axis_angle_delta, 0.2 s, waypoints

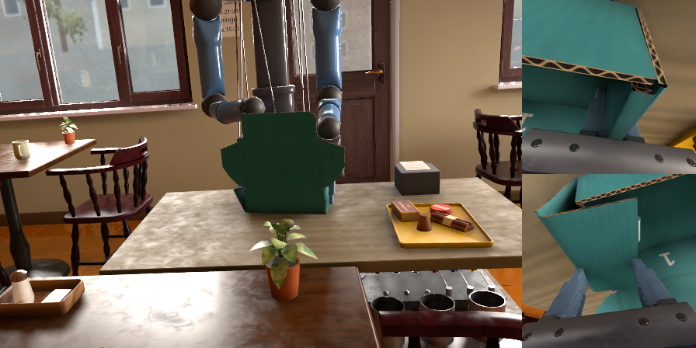R 439 -58 97, 44 -4 -90, 23 97 7, 64. L 497 169 24, 41 -8 -91, 20 98 1, 13. Base. Camera 1863 87 484, -96 -8 -26, -6 100 -7

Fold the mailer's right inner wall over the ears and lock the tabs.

right position: 0.4 0.0 -0.2; rotation: -0.76 -0.63 -0.15 0.1; gripper: 6.5
left position: 0.4 0.1 -0.3; rotation: 0.39 0.92 0.00 0.5; gripper: 1.0
base: 0.0 0.0 0.0
